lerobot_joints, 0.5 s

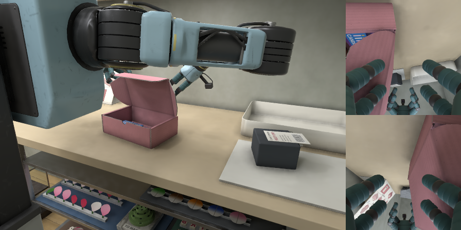R joints 82 58 -85 99 -62 54 28, 522 -125 1029, 15 70 -69, -99 5 -15, 44, tips 18 -30 131, 19 30 131, -19 31 131, -19 -30 131. L joints 84 54 -88 90 -56 59 19, 534 123 1029, 7 -71 -70, 99 -5 16, 44, tips 19 30 131, 19 -30 131, -19 -30 131, -19 31 131. Torso joints 726. Base. Camera -280 -494 1223, 85 40 -33, 43 -90 1
{"right_j1.pos": 81.7, "right_j2.pos": 58.5, "right_j3.pos": -85.0, "right_j4.pos": 98.9, "right_j5.pos": -61.7, "right_j6.pos": 54.2, "right_j7.pos": 28.4, "right_grip.pos": 40, "right_thumb_x.pos": 18.4, "right_thumb_y.pos": -30.4, "right_thumb_z.pos": 131.0, "right_index_x.pos": 18.6, "right_index_y.pos": 30.2, "right_index_z.pos": 130.6, "right_middle_x.pos": -18.6, "right_middle_y.pos": 30.6, "right_middle_z.pos": 131.0, "right_ring_x.pos": -18.6, "right_ring_y.pos": -30.3, "right_ring_z.pos": 130.7, "left_j1.pos": 84.3, "left_j2.pos": 53.6, "left_j3.pos": -87.6, "left_j4.pos": 90.5, "left_j5.pos": -55.7, "left_j6.pos": 59.2, "left_j7.pos": 18.5, "left_grip.pos": 40, "left_thumb_x.pos": 18.7, "left_thumb_y.pos": 30.5, "left_thumb_z.pos": 130.7, "left_index_x.pos": 18.6, "left_index_y.pos": -30.1, "left_index_z.pos": 131.0, "left_middle_x.pos": -18.6, "left_middle_y.pos": -30.3, "left_middle_z.pos": 131.4, "left_ring_x.pos": -18.6, "left_ring_y.pos": 30.5, "left_ring_z.pos": 130.8, "t1.pos": 726.5, "forward.pos": 0.0, "left.pos": 0.0, "turn_left.pos": 0.0}

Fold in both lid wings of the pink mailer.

{"right_j1.pos": 81.5, "right_j2.pos": 57.3, "right_j3.pos": -85.8, "right_j4.pos": 101.6, "right_j5.pos": -65.6, "right_j6.pos": 50.0, "right_j7.pos": 31.0, "right_grip.pos": 26, "right_thumb_x.pos": 18.4, "right_thumb_y.pos": -22.2, "right_thumb_z.pos": 131.1, "right_index_x.pos": 18.6, "right_index_y.pos": 22.7, "right_index_z.pos": 130.7, "right_middle_x.pos": -18.6, "right_middle_y.pos": 22.3, "right_middle_z.pos": 131.1, "right_ring_x.pos": -18.6, "right_ring_y.pos": -23.0, "right_ring_z.pos": 130.8, "left_j1.pos": 83.9, "left_j2.pos": 53.0, "left_j3.pos": -88.1, "left_j4.pos": 94.0, "left_j5.pos": -58.7, "left_j6.pos": 54.6, "left_j7.pos": 20.6, "left_grip.pos": 28, "left_thumb_x.pos": 18.7, "left_thumb_y.pos": 22.8, "left_thumb_z.pos": 130.8, "left_index_x.pos": 18.6, "left_index_y.pos": -20.0, "left_index_z.pos": 130.0, "left_middle_x.pos": -18.6, "left_middle_y.pos": -20.6, "left_middle_z.pos": 130.2, "left_ring_x.pos": -18.6, "left_ring_y.pos": 20.7, "left_ring_z.pos": 129.9, "t1.pos": 726.5, "forward.pos": 0.0, "left.pos": -0.1, "turn_left.pos": 0.0}
